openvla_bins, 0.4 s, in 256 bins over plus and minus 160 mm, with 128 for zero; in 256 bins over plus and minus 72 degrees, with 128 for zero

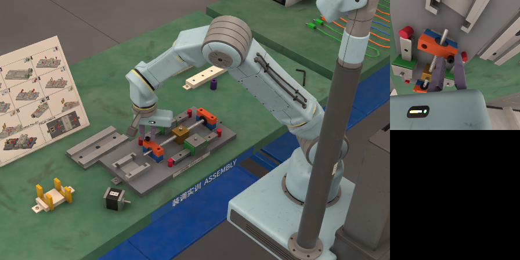R -145 16 1769, -5 78 63, -99 -10 4, 19. Base. Camera 1217, 4 -77 -63

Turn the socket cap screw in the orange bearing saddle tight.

130 131 124 132 58 72 66 128 128 128
